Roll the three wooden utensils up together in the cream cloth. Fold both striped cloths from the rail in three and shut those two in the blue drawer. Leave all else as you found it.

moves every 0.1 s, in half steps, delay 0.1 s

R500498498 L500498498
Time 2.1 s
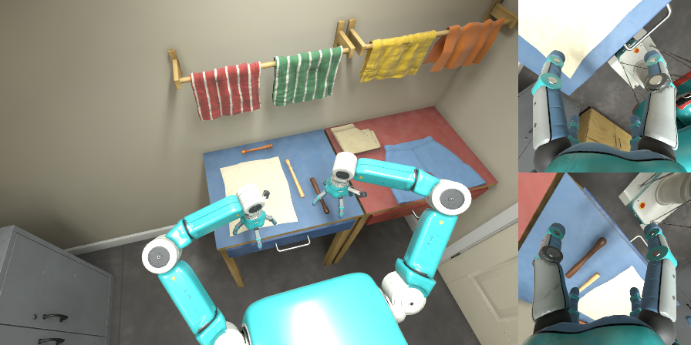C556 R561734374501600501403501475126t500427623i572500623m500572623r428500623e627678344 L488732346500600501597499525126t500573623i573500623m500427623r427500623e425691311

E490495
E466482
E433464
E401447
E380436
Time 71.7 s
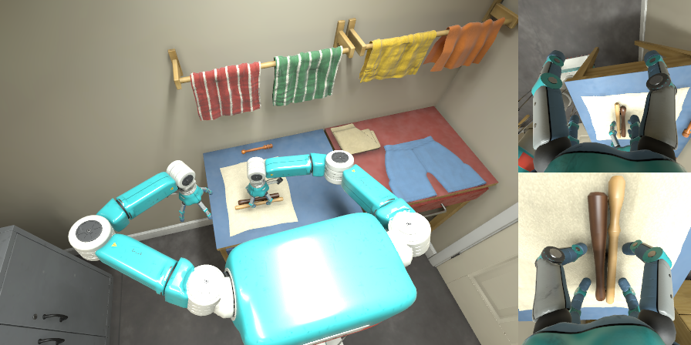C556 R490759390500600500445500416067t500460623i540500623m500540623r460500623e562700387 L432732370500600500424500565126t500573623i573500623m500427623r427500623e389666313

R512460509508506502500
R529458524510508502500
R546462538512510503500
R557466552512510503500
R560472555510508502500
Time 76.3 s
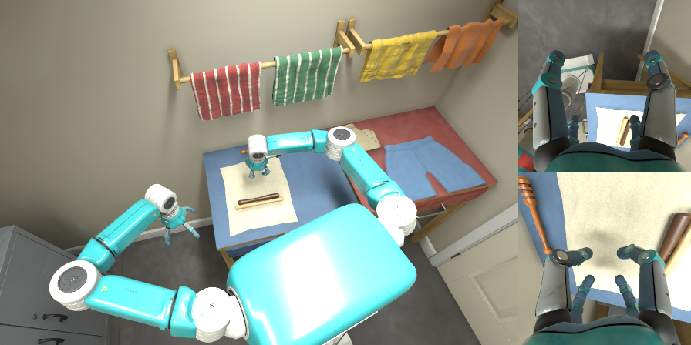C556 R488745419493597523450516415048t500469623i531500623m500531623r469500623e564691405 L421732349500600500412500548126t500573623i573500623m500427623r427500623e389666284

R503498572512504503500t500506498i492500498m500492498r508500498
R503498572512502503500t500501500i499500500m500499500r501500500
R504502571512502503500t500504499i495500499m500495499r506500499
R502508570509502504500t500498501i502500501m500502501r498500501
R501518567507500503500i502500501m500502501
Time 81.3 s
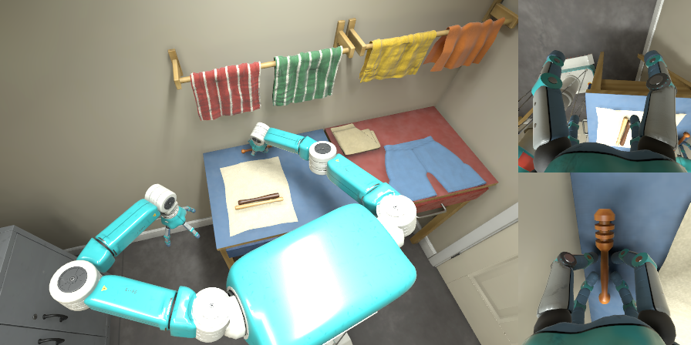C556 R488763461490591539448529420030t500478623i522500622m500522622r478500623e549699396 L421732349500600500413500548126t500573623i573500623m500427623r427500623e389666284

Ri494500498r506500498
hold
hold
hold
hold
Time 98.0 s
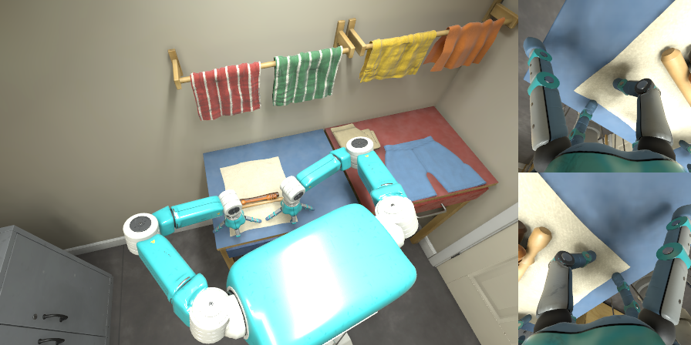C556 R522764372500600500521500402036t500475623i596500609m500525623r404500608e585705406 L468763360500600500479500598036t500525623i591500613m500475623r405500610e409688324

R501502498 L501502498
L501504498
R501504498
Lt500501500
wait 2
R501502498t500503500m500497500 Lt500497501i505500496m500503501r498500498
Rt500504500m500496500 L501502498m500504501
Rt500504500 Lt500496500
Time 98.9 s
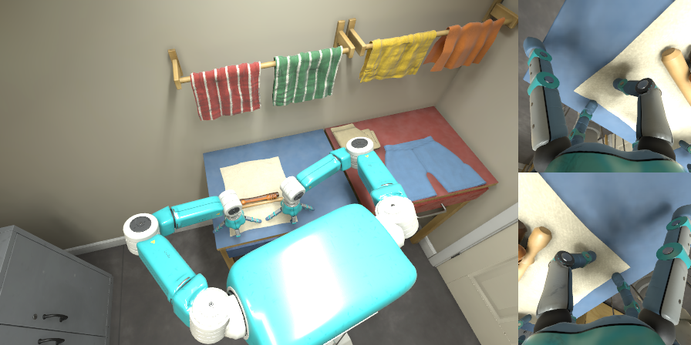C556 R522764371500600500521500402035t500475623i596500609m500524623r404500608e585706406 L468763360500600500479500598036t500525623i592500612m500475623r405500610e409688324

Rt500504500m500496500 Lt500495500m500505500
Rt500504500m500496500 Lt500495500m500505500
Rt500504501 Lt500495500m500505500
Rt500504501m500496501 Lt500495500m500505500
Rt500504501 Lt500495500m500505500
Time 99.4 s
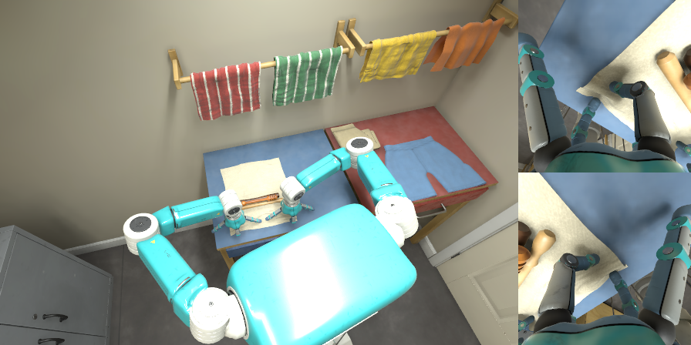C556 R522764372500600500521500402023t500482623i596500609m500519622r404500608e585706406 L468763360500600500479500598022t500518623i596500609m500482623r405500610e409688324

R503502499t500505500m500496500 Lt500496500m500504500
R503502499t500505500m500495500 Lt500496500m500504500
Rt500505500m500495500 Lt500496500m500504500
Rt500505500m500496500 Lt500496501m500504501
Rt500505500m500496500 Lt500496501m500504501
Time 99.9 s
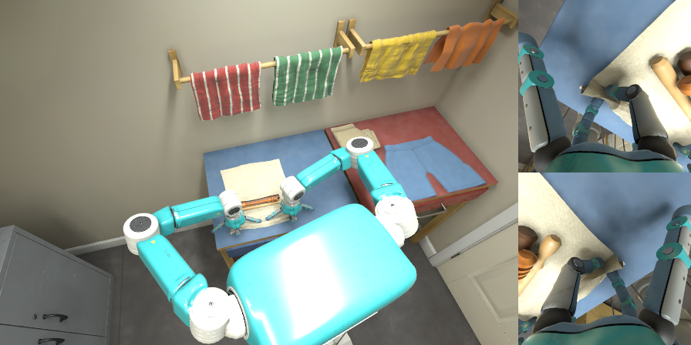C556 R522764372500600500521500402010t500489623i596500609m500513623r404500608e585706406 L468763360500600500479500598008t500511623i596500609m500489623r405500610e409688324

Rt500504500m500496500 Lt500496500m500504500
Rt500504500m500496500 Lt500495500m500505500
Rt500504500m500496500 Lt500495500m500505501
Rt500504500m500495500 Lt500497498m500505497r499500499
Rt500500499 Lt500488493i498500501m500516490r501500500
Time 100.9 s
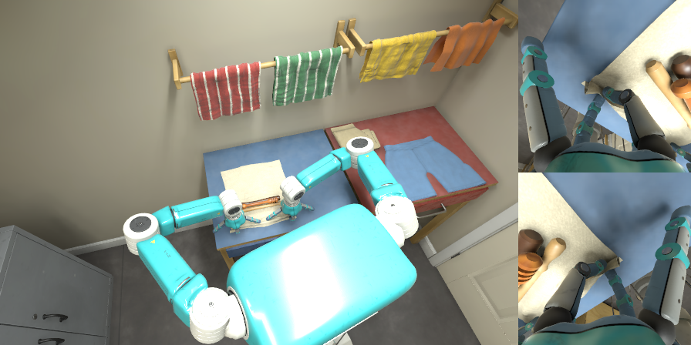C556 R522764372500600500521500402000t500495624i595500610m500508624r406500611e585705406 L468763360500600500479500598000t500506624i591500613m500493624r410500614e409688324

Ri495500504r505500504 Li494500504r503500502
Ri495500504r505500504
Ri494500504r506500504
Ri496500503 Li496500502r502500501
R501498498 L498498499i495500503
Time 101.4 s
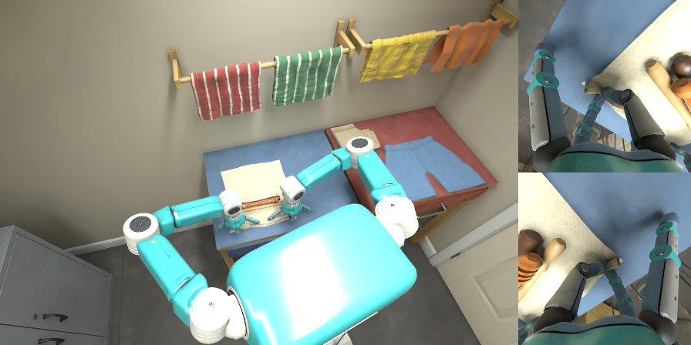C556 R522764372500600500521500402000t500495624i587500616m500508624r413500616e585705406 L468763360501600500479500598000t500506624i584500618m500493624r415500617e409688324

R502492501i498500501r504500502 L498492499r502500501
R501482503i499500500r504500502 L499484502i496500502r503500502
R500476504r504500502 L500476504i498500501r503500502
R500472506i498500501r504500502 L499472508
R499472508i495500503r504500502 L498472510i499500500r501500500
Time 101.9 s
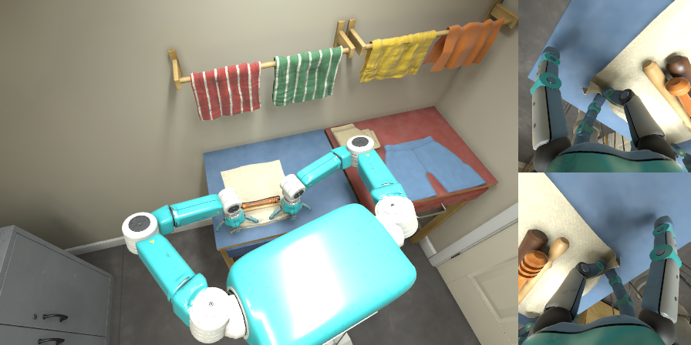C556 R522761372500600499521500402000t500495624i583500618m500508624r420500620e586704407 L468760361500600500479500598000t500506624i578500621m500493624r418500619e408687324

R497472512498500499500 L497472514497502501500r499500499
R496474516494500498500r503500501 L498472516496500500500i499500500r500500499
R496474520494500498500 L496476520494500498500i498500501r502500501
R495476522494500500500 L495478522494500498500r504500502
R495480524494500500500 L495480524494500500500r504500502
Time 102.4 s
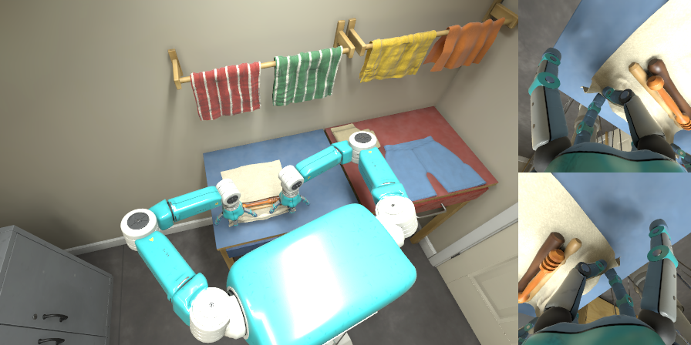C556 R521755376501600497521497402000t500495624i579500621m500508624r424500622e586699408 L467754365501600497479503598000t500506624i577500621m500493624r420500620e409683325

R495484524494500500500 L497484524492500499500
R495486524492500499500 L496488526493500497500r502500501
R494488526490500498500 L494488526493500497500
R494490526490500498500 L494490526492500499500
R495492522493500497500 L495492524492500499500r501500500
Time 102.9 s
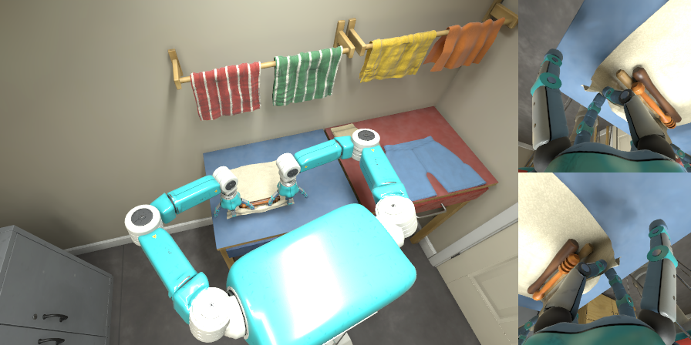C556 R519751383502599489521489403000t500495624i578500621m500508624r425500622e588697408 L465750372503599490479510597000t500506624i575500622m500493624r424500622e412682328

R497494518494500498500 L497494518494500498500
R497496512 L497496512496500498500
R500496506498500499500 L500498504
hold
L500496500500500500500
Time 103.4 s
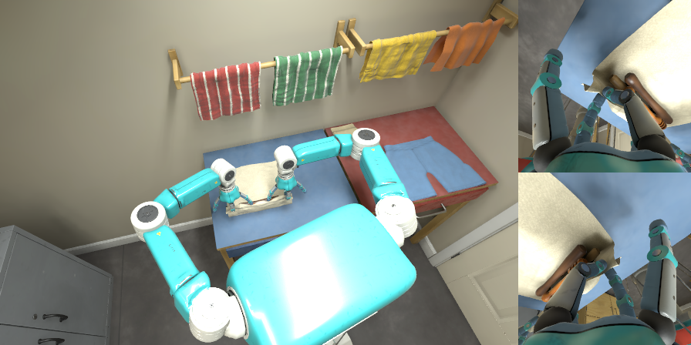C556 R518750388504599485521484403000t500495624i578500621m500508624r425500622e588697408 L464750377504599485479515597000t500506624i575500622m500493624r425500622e415683331

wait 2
L501498498
hold
R499498502498500499500 L499498502498500499500
R500498506496500500500 L498498506496500498500
R498500510494500500500 L498500510494500500500
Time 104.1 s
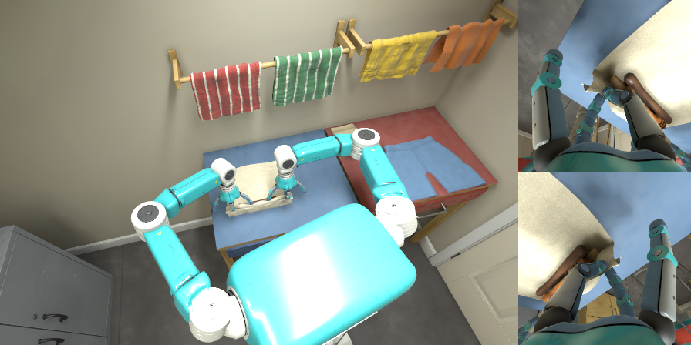C556 R518750388504599484521483404000t500495624i578500621m500508624r425500622e587697408 L464749377504599484479516597000t500506624i575500622m500493624r425500622e416683331

R498500514492500499500 L499500513492500499500
R498502516490500498500 L498502516490500498500
R495502517490500498500 L497502518490500498500
R496504516488500497500 L497504518488500497500
R496506516488500497500 L496506516489500495500
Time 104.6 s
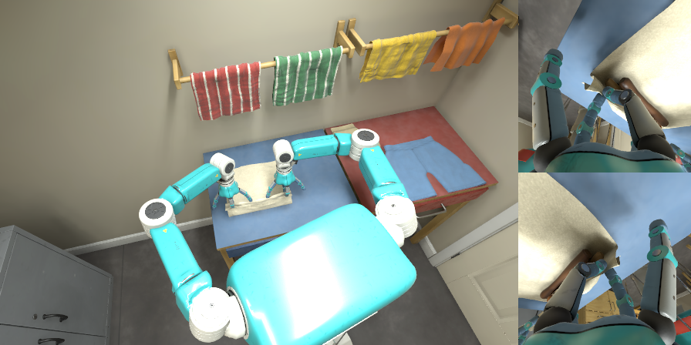C556 R518751392506597476520476405000t500495624i578500621m500508624r425500622e587698408 L463750381506597477480524595000t500506624i575500622m500493624r425500622e420685335

R497508514490500498500 L497508514491500496500
R498508510493500497500 L498508510492500499500m500528480
R500506506494500498500 L500506506494500500500
R500504504496500498500 L500504504496500498500
R499500502498500499500 L499502502498500499500
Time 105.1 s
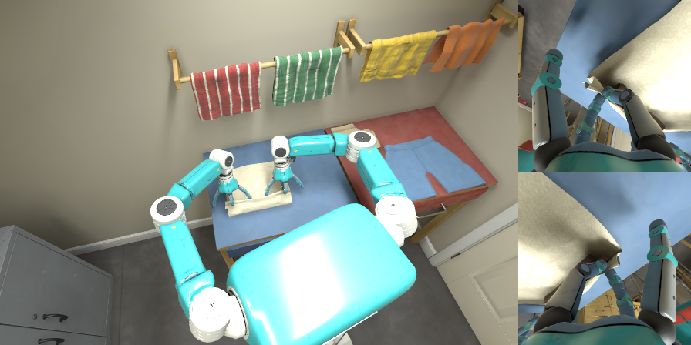C556 R517754395508594468520467408000t500495624i578500621m500508624r425500622e584699408 L462753385508594468480533592000t500506624i575500622m500493624r425500622e426688338

R500498500
hold
L501496498500500500500
hold
R500500500498500499500 L500498500
R501500503 L501500503
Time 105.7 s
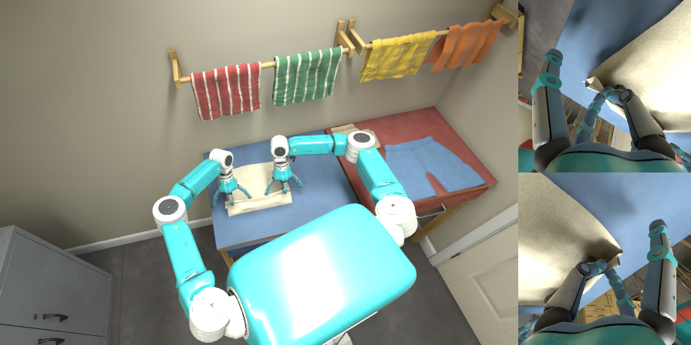C556 R517754396509594467520466408000t500495624i578500621m500508624r425500622e584700407 L462753385509594467480534592000t500506624i575500622m500493624r425500622e427688339

R501502503 L500502504498500499500
R500502504497500501500 L500504504
R498504506 L498504504498500499500
R498504506498500499500 L498504506497500501500
R498504506498500499500 L500504506497500501500
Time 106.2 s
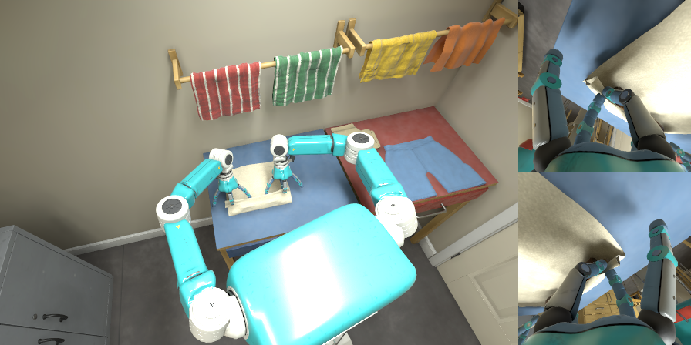C556 R516756397509593465520464409000t500495624i578500621m500508624r425500622e583700407 L462755386509593466480536591000t500506624i575500622m500493624r425500622e429690339

R500504506 L500504506498500499500
R500502504498500499500 L500502504498500499500
R499500502 L499500502
hold
hold
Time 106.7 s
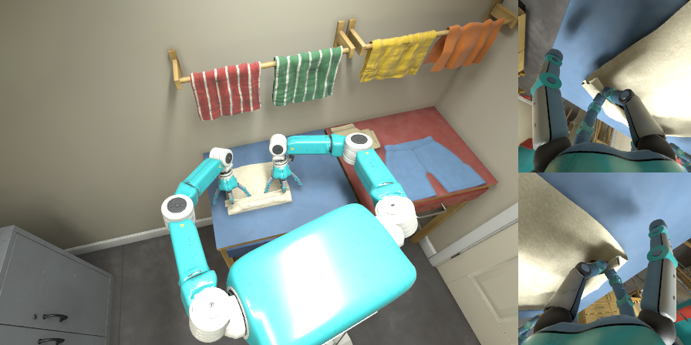C556 R516757399509593463519462409000t500495624i578500621m500508624r425500622e582701407 L462756388509593464481537591000t500506624i575500622m500493624r425500622e432691341

hold
R502498501t500517489i502500499m500477484r498500499 L499498502t500483489i502500499m500525483r498500499
R501500503502500501500t500505495i508500495m500489492r491500495 Lt500494494i510500495m500511491r491500495
R500500504t500492499i513500491m500504498r485500492 L501500503502500501500t500507498i516500490m500495497r485500492
R499500502504500502500t500487500i512500492m500510500r484500490 L500500504504500502500t500512499m500489499r484500490
R499500502t500486500i511500492m500512501r487500491 L500500504t500513501i511500492m500487501r487500491
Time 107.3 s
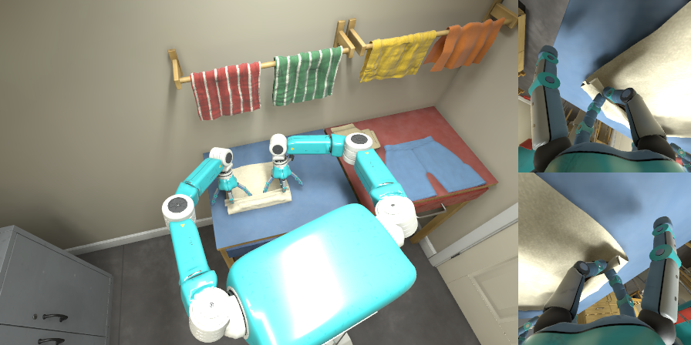C556 R516757400509593464519463409000t500494623i585500617m500507622r417500618e582701407 L461756389509593464481537591000t500507622i583500618m500493622r417500618e432691341

R500500504t500492500i507500494m500509501r495500495 L498498504503500499500t500508501i508500494m500491502r495500495
R500500504502500501500t500498500r495500495 L499500502503500499500t500502501r497500497
R499498502i502500498m500501500r497500497 L499500502502500501500m500499500r497500497
R500498500502500501500i503500497 Lt500499500i501500499
hold
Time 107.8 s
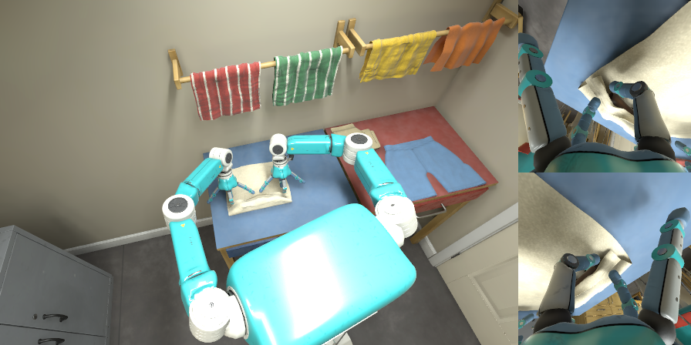C556 R516758401508594466520465408023t500482623i593500611m500518623r405500609e582701407 L461757390509594466480535592023t500518623i596500609m500482623r406500610e433691341

hold
hold
R500498504504500500500 L500498504504500502500
R499502508506500500500 L499502508508500501500
R497502512510500502500 L497504512510500502500
R496504516514500503500 L496504516512500503500
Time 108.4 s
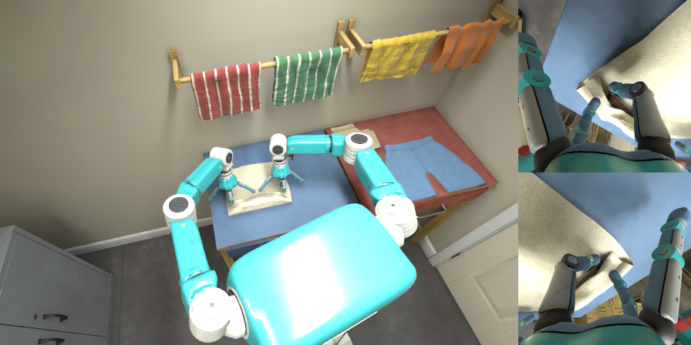C556 R515759402508595469520468407022t500482623i594500611m500518623r404500608e582701407 L461757391508595469480532593022t500517623i596500609m500482623r404500609e433691341

R497502518516500504500 L497502518516500504500
R497500518516500504500 L497500518517500505500
R496496520517500505500 L496496520517500505500
R496490520517500505500 L494490519517500505500
R498486514517500505500 L496486516517500505500
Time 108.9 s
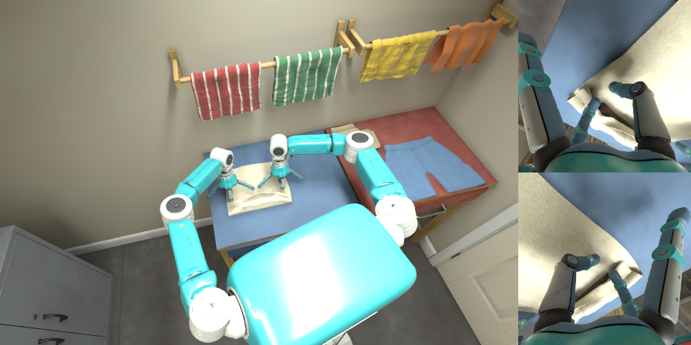C556 R514759408505598482521481404022t500482623i594500611m500518623r404500608e583699407 L460759397505598482479518596022t500517623i596500609m500482623r404500609e431690341

R498484510517500505500 L498484510517500505500
R498482504514500503500 L500482504514500503500
R500480500508500501500 L500478500508500501500
R503476499506500500500 L501474498506500500500
R502472496506500502500 L502472496506500502500
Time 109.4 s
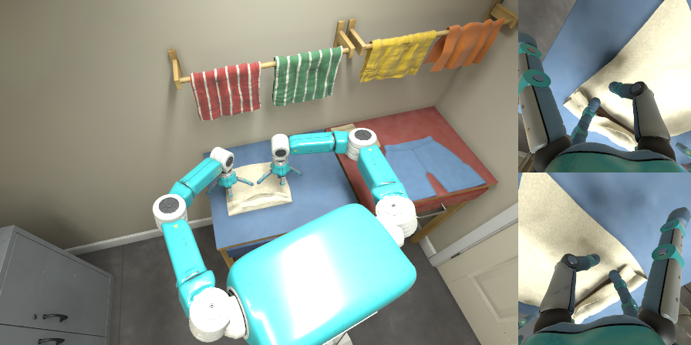C556 R513756411501600495521495402022t500482623i594500611m500518623r404500608e585696408 L459755400501600495479505598022t500517623i596500609m500482623r404500609e427686339

R502470496506500502500 L502472494506500502500
R502472494 L502472496
R502476496503500499500 L501476498502500501500
R502482496502500501500 L502482496502500501500
R501488498502500501500 L502488496
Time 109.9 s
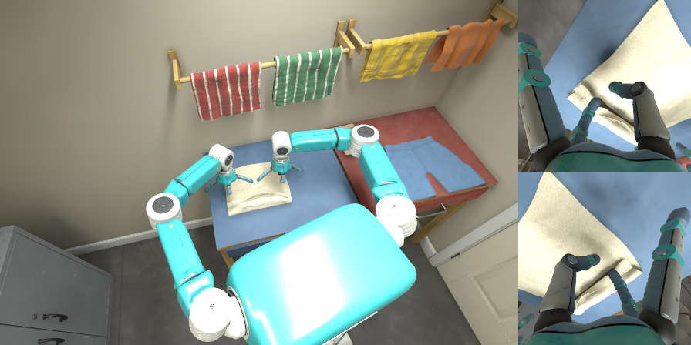C556 R514749410500600499521499402022t500482623i594500611m500518623r404500608e586693409 L459748399500600499479501598022t500517623i596500609m500482623r404500609e424682338

R501494498
hold
hold
Lt500508499i493500506m500504500r509500507
Lt500512502i491500507
Lt500513502i491500507m500504500r509500507
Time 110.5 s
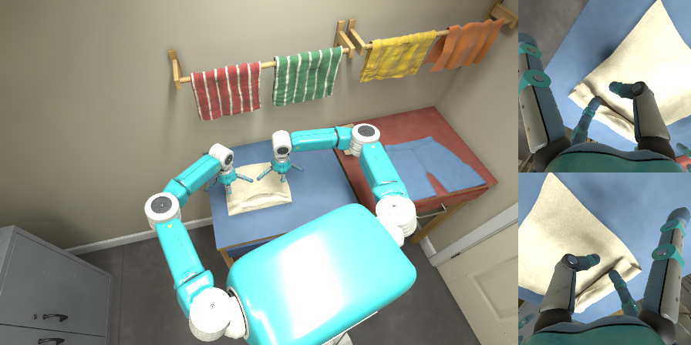C556 R514748410500600500521500402022t500482623i594500611m500518623r404500608e586692409 L459747399500600500479500598023t500519623i595500609m500482623r405500610e424681337

Lt500514502i491500506m500504500r509500506
Lt500512500i491500506r510500506
Lt500512500i490500506r510500505
Lt500512499i490500505r510500505
Lt500512499i490500505r510500504
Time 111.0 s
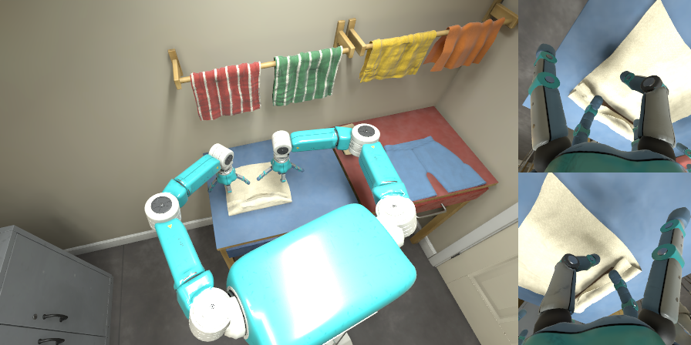C556 R514748410500600500521500402022t500482623i594500611m500518623r404500608e586692409 L459747399500600500479500598038t500539625i581500620m500488623r420500620e424681337

Lt500510498i490500504r510500504
Lt500506499i490500504r510500504
Li489500504r511500503
Li489500503r511500503
Rt500492500m500496501r505500504 Li489500503r511500502
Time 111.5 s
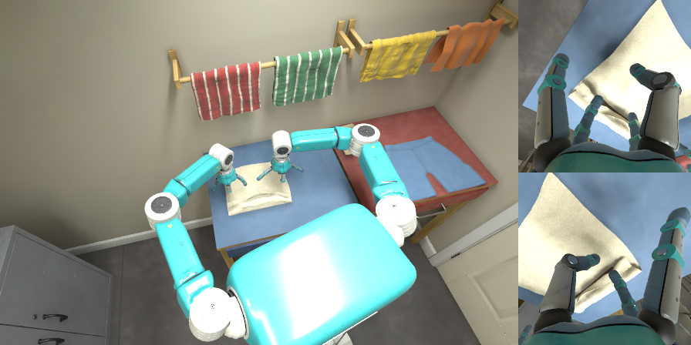C556 R514748410500600500521500402022t500482623i594500611m500518623r404500608e586692409 L459747399500600500479500598051t500553623i567500626m500488623r435500626e424681337

Rt500490501i495500504m500496500r509500507 Li491500502r511500502
Rt500488502m500496500r509500507 Li492500501r511500501
Rt500486502i491500507m500496500r509500506 Lr509500501
Rt500487501i491500506m500497500r509500506 Li496500500r507500500
Rt500488500i491500506r510500506 Li496500500r506500500
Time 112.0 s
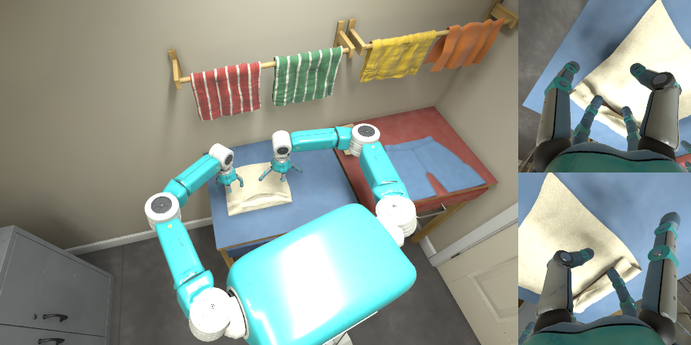C556 R514748410500600500521500402032t500469625i587500616m500514623r413500615e586692409 L459747399500600500479500598052t500553623i553500629m500488623r450500628e424681337

Rt500489499i490500505r510500505 Li496500500
Rt500489499i490500505r510500505 Li496500500r504500499
Rt500490498i490500505r510500504 Li496500500r503500499
Ri490500504r510500504 Lr503500499
Ri490500504r510500504 Li497500499r503500499
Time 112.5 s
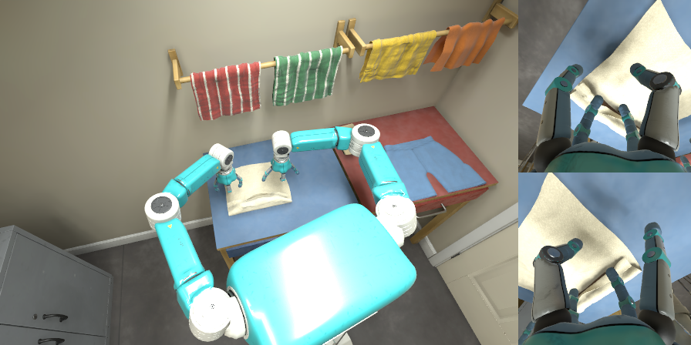C556 R514748410500600500521500402048t500451624i572500624m500512623r427500623e586692409 L459747399500600500479500598052t500553623i548500629m500488623r458500628e424681337

Ri494500502r511500503 Lr504500499
Ri496500501r511500503 Li497500499
Rr511500502 Li496500499r503500499
R496498490i498500500r511500502 L509496493i496500499r503500499
R489498480i497500501r510500501 L520496487i496500499r503500499
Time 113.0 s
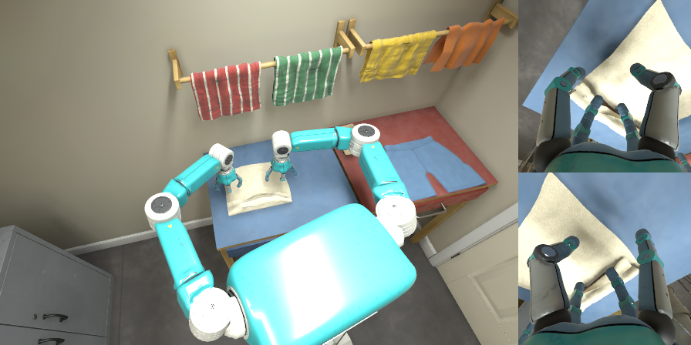C556 R514748410500600500521500402051t500447623i562500628m500512623r442500628e586692409 L459747399500600500479500598052t500553623i543500628m500488623r462500626e424681337

R482498471i496500501r508500501 L532498480i496500499r503500499
R478498465i496500501 L538498476501500498500i496500499r503500499e502490501
R477500461i498500500r504500500 L541500473i496500499r503500499e502492501
R478500459499502502500i498500500 L540500471i497500499r502500498
R481502462i498500500r502500499 L537504472501502498500i497500499r502500498
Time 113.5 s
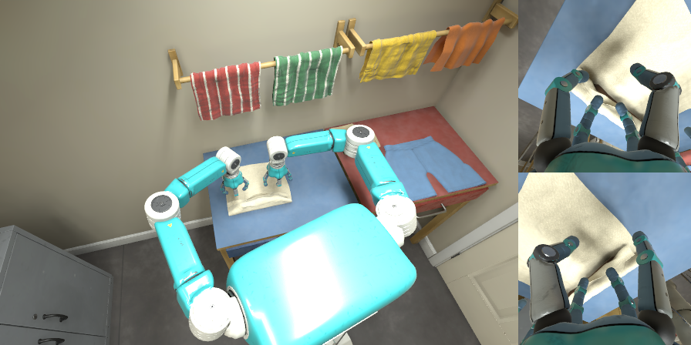C556 R509748403500600500522500402051t500447623i558500629m500512623r453500629e581693408 L467747394501600500479500598052t500553623i537500626m500488623r466500625e424680337

R488502467i497500500r502500499 L529502475i497500499r501500499
R495506470501500503500i497500500r502500499 L519504473i497500499
R500508474i497500500r503500499 L512506475i497500499
R505512478i497500500r504500499 L508512480i498500498
R504516484i497500500r504500499 L506516485i498500499
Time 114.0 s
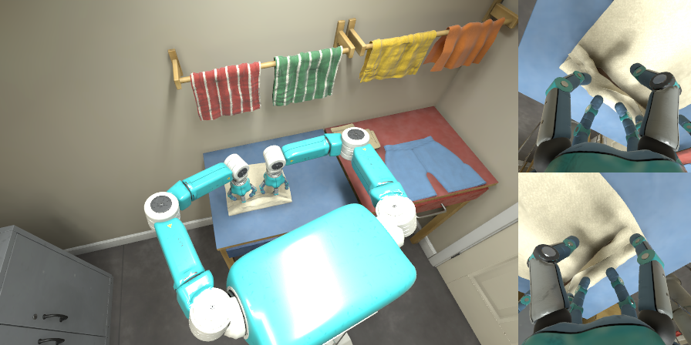C556 R506750394498600500521500402051t500447623i554500629m500512623r457500628e578695408 L474749387502600500480500598052t500553623i533500625m500488623r468500623e424680337

R502516496i497500500r504500499 L502516496i499500499
R498512510i497500500r504500499 L498512510
R495510517i497500500 L495510517
R495510517i497500500r503500499 L495510517
R497510518i497500500r503500499 L496510516
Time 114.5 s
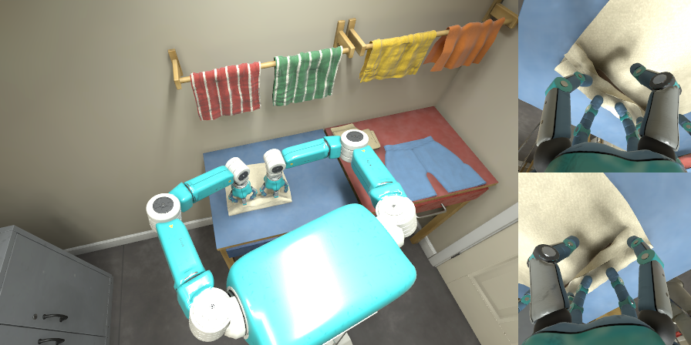C556 R506755395498600499521500402051t500447623i550500629m500512623r462500626e578697407 L474754388502600500480500598052t500553623i531500623m500488623r468500623e424683338

R497508518r503500499 L496510516
R497508518i498500499r503500499 L497510518
R495508517i498500499r503500499 L497508518
R496510516i498500499r502500498 L497508518
R496510516i497500499r502500498 L496510516
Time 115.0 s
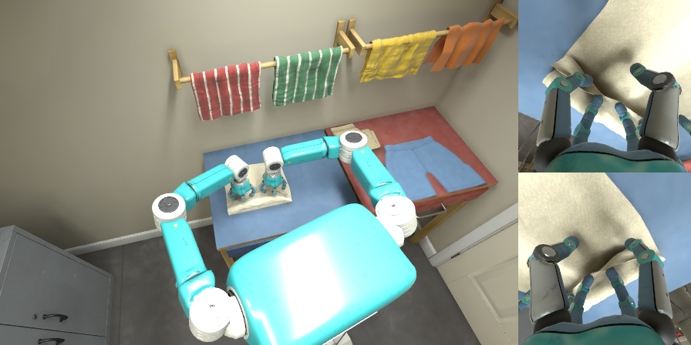C556 R504758400498600499521500402051t500447623i546500628m500512623r466500625e577698407 L473757393502600500480500598052t500553623i531500623m500488623r468500623e427686339

R496510516i496500499r501500499 L496510516
R496510516i496500499 L496512516
R496512516i496500499 L496512516
R496512516i496500499 L496512516
R498500516502500501500i496500499 L498500514504500500500
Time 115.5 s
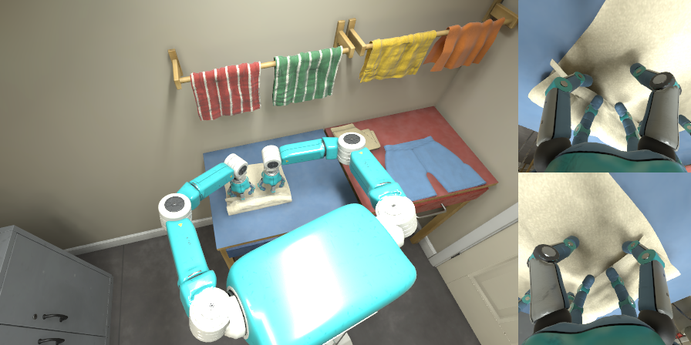C556 R503762404498600499521500402051t500447623i541500627m500512623r468500623e576700406 L472761398502600500480500598052t500553623i531500623m500488623r468500623e431688340

R498486514506502502500i496500499 L498486514506500500500
R498472510510502502500i497500499 L497470512509500504500
R498464504514500503500i497500499 L498464506513500505500
R501462498517500505500i497500499 L499462497517500505500
R503464493520500504500i497500499 L501464492520500504500
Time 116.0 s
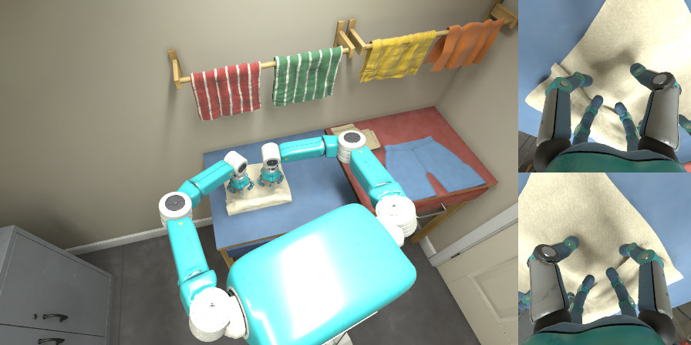C556 R502758408497600506520506402051t500447623i536500625m500512623r468500623e576697407 L471757402500600507480493598052t500553623i531500623m500488623r468500623e430686341

R505466489520500504500i497500499 L503468488520498504500
R503470486517500505500i498500498 L503470486517498505500
R503476486514500503500 L503476486514500503500
R503482488510500502500i499500499 L505482487510500502500
R503490493506500500500 L503490493506500502500
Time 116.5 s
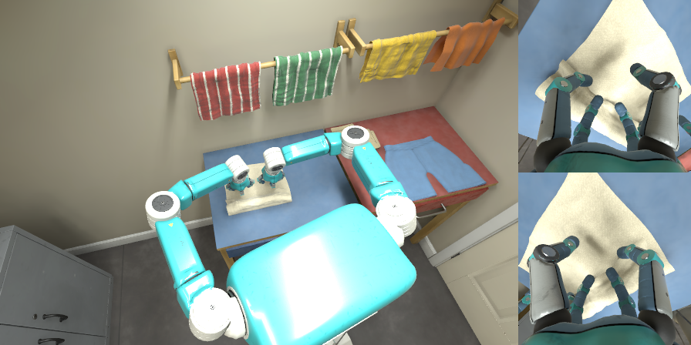C556 R503750406492597522520523405051t500447623i532500623m500512623r468500623e578693408 L471749399496597523480477595052t500553623i531500623m500488623r468500623e424679337

hold
L501498498
hold
hold
hold
R502496494506500502500 L502496496506500500500
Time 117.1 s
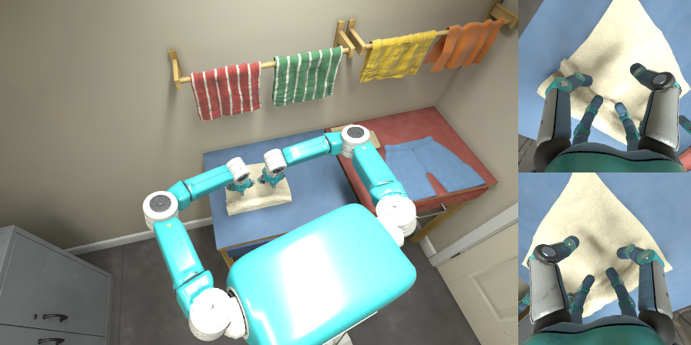C556 R503749405492597525519526405051t500447623i531500623m500512623r468500623e578692408 L472748398495597525480474595052t500553623i531500623m500488623r468500623e423678337

R502494490511500505500 L501494492512500503500
R504492484517502505500 L502492486517500505500
R505492483522502505500 L505490483521500506500
R506494481526500504500 L506492479526500506500
R506494479530500506500 L506494479529498508500
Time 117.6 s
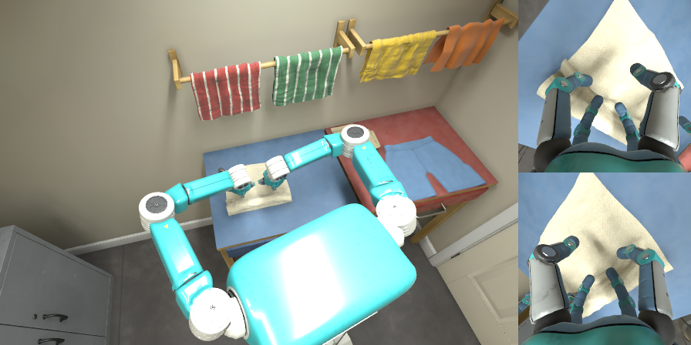C556 R504748403489593536518537409051t500447623i531500623m500512623r468500623e577692408 L472747396492593537481463591052t500553623i531500623m500488623r468500623e421677335

R505496476531500508500 L507496477531498508500
R505498476531500508500e473500493 L507498477531500508500
R507502477532500506500e464492492 L505502476529500508500
R506504474532500506500e458484492 L506502474529500508500
R506506474531502508500e451484489 L506506474531500508500
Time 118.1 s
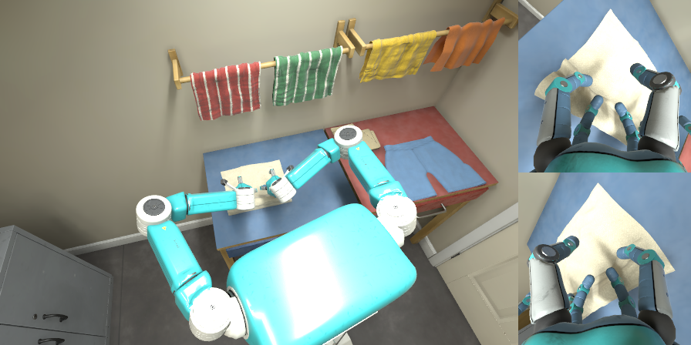C556 R505748398483578560514562423051t500447623i531500623m500512623r468500623e571691407 L473747391486578560484438577052t500553623i531500623m500488623r468500623e418679334

R507506477529502508500e448486485 L507508477531500508500
R506508481530500506500e445490482 L506508481529500508500e513534505
R503508486527500507500e448492479 L505506487527500507500e517520511
R501506492517500505500e463492485 L504506491517500505500e515508510
R502506496e480490492 L502506494e512500507
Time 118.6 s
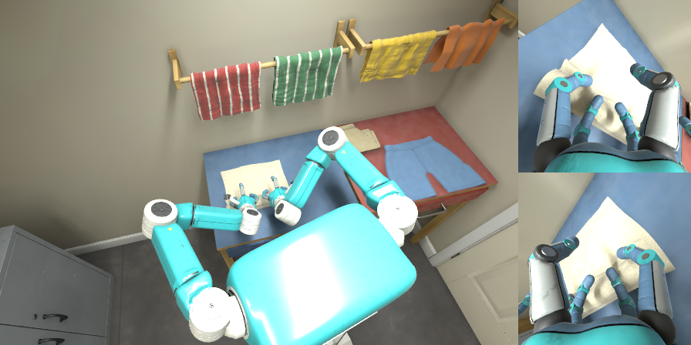C556 R506750393479558579509581442051t500447623i531500623m500512623r468500623e558688403 L475749386481558579489419557052t500553623i531500623m500488623r468500623e420686335

R500506500e489490495 L501506498e509496506
R501506498e489490495 L500506500e509494506
R501506498e489490495 L501506498e509494506
R501504498e489490495 L501504498e509496504
R501502498e489490495 L501504498e507498503
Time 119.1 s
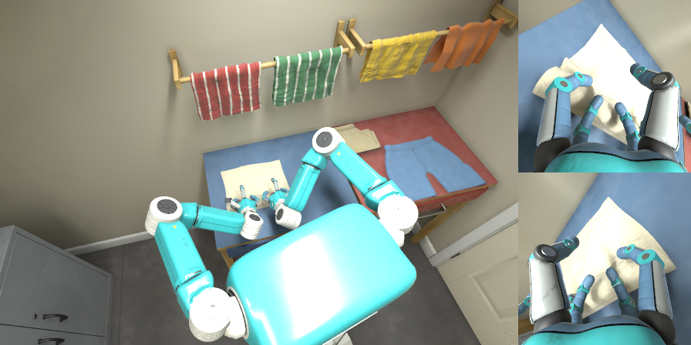C556 R506752392478556580508583444051t500447623i531500623m500512623r468500623e553685401 L475751386481556581490417555051t500553623i531500623m500488623r468500623e423685336

R501502498e489490495 Le507496503
Re494494498
L500500500
Rm500505502
Rm500504501
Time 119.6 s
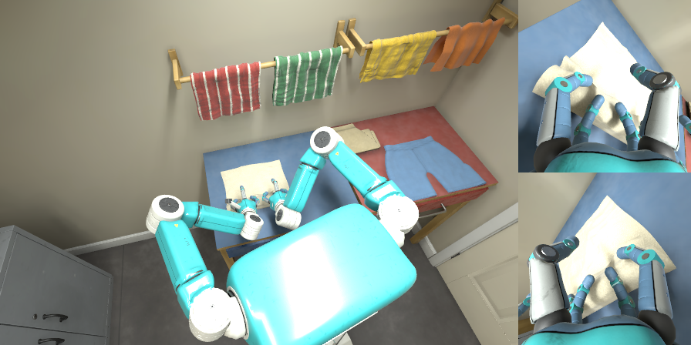C556 R506753392478556580508583444049t500447623i531500623m500510622r468500623e551683400 L475752386481556581490417555050t500553623i531500623m500490622r468500623e424684337

Rm500501500
hold
Rm500499500 L501496498
Rm500499500
L501498498
R501500498 L501500498
R500502500 L501502498e503494503
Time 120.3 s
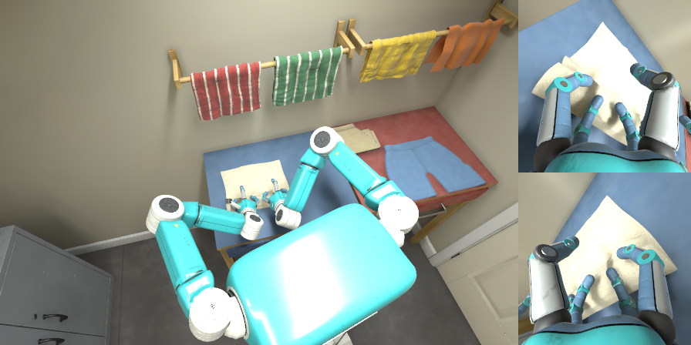C556 R506753392478556580508583444051t500447623i531500623m500512623r468500623e551683400 L475752386481556581490417555051t500553623i531500623m500488623r468500623e424685337

hold
hold
hold
hold
R503500499 L501500498
R503502499 L501502498e507500503
